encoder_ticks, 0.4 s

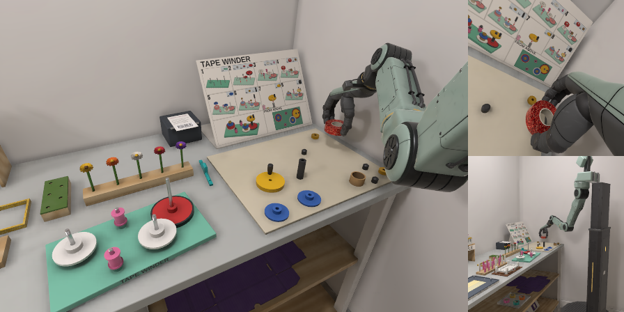R joints 26 26 81 17 -74 -27, 697 -224 94, 1 0 -100, 100 2 1, 66, tips 19 15 149, 31 99 150, 8 100 150, -14 49 75. Torso joints 737. Base. Camera -12 271 483, 82 -18 -54, -21 -98 0
2349,2348,2975,2239,1202,1737,66,19,15,149,31,99,150,8,100,150,-14,49,75,737,0,0,2048

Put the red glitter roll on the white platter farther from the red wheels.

2303,2325,3159,2229,1042,1789,63,19,17,148,31,98,150,8,99,150,-14,49,75,737,0,0,2048
